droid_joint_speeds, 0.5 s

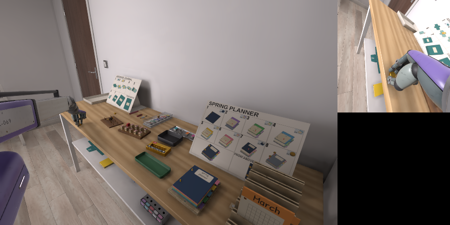R joints -77 77 320 -9 -41 15, 250 873 15, 0 0 -100, 38 92 0, 11, tips 16 34 121, 24 58 122, 6 61 123, -8 29 71, -17 30 62. Torso joints 693. Base. Camera 321 -305 517, 46 80 -38, 87 -49 1

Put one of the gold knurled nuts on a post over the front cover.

[0.00, 0.04, -0.008, 0.01, -0.04, -0.01, 1.00, 0.000, 0.000, 0.000, 0.000, 0.000, 0.000, 0.000, 0.000, 0.000, 0.001, -0.001, -0.009, -0.001, 0.000, -0.004, 0.000, 0.000, 0.000, 0.000]
